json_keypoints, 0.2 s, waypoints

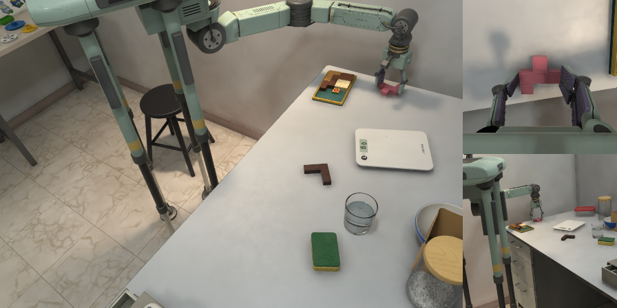R 815 -283 31, 0 0 -100, -33 94 0, 74. Base. Camera -55 -1129 872, 18 68 -71, 92 -37 -12
{"arm": {"points": [814.9, -282.9, 151.2, 831.1, -327.1, 31.3, 799.9, -238.8, 31.1]}, "base": [0.0, 0.0, 0.000]}

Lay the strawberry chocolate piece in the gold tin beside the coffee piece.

{"arm": {"points": [810.5, -280.7, 178.2, 823.2, -323.4, 58.3, 798.8, -238.0, 58.1]}}
